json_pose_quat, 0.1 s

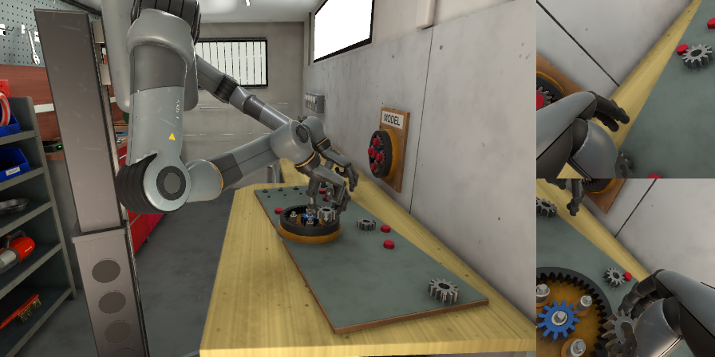R 426 -196 955, 0 -1 -100, 99 -17 0, 40, tips 17 18 123, 26 73 124, 6 76 125, -14 42 56. L 624 28 924, 0 0 -100, -75 66 0, 82, tips 17 3 124, 28 -96 125, 6 -96 124, -13 -40 66. Base. Camera -20 -846 1278, 38 88 -29, 92 -40 -2
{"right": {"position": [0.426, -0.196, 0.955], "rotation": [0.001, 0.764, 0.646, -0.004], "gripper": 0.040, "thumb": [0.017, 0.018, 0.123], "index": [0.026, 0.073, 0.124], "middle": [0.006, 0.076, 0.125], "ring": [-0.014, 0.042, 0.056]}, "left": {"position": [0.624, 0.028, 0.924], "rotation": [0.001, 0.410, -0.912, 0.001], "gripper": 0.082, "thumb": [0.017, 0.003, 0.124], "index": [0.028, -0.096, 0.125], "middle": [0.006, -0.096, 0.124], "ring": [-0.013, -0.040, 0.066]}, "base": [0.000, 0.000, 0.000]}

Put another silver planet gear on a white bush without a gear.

{"right": {"position": [0.404, -0.164, 0.957], "rotation": [0.001, 0.769, 0.639, -0.004], "gripper": 0.026, "thumb": [0.018, 0.036, 0.119], "index": [0.025, 0.064, 0.122], "middle": [0.006, 0.066, 0.121], "ring": [-0.013, 0.042, 0.056]}, "left": {"position": [0.656, 0.052, 0.920], "rotation": [-0.002, 0.434, -0.901, 0.004], "thumb": [0.017, 0.002, 0.124], "middle": [0.006, -0.096, 0.125]}}
